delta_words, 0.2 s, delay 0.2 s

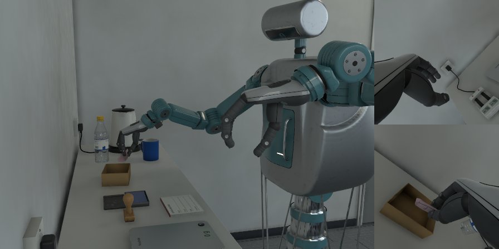R -242 347 1406, -20 98 -2, -98 -20 -5, 0, tips 15 38 125, 21 52 126, 4 54 126. L 103 143 640, -34 94 -2, 94 34 6, 40, tips 15 -19 125, 21 -74 125, 4 -74 125. Camera 454, 0 16 99, 100 0 0

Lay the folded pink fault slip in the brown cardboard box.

R left 36 down 2 near 22 cw 6 close 1t500502499i500499499m500500499 L right 0 open 1t499500500i500499499m500500500
